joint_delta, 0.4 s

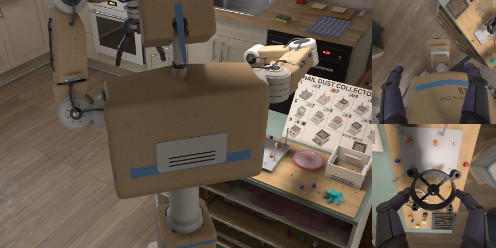R joints 86 49 -105 92 -72 -3 -1, 388 -371 160, 0 0 -100, -69 73 0, 87, tips 0 -54 146, 0 50 147. L joints 159 2 -109 92 -70 68 -89, 275 71 559, 0 0 -100, 0 -100 0, 126, tips 0 75 146, 0 -74 147. Torso joints 699. Base. Camera -966 200 1148, 81 -18 -56, -23 -97 -2

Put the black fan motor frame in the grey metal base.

R493607488483520508377485t500526498i500463494 L499503499502500499499500 B500500500
